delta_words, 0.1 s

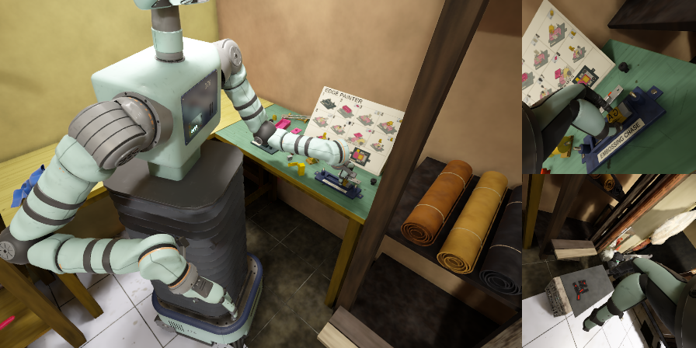R -110 660 307, 0 100 0, 95 0 -30, 81, tips 13 -10 103, 18 89 104, 3 90 105. L 310 693 793, -1 100 1, -68 0 -73, 11, tips 12 -22 104, 13 -54 105, 6 -37 53. Base. Camera 725, 0 64 77, 100 0 0

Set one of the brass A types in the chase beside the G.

R right 0 tipaway 0 L up 1 open 5t500505500i500494500m500500501 B500500500
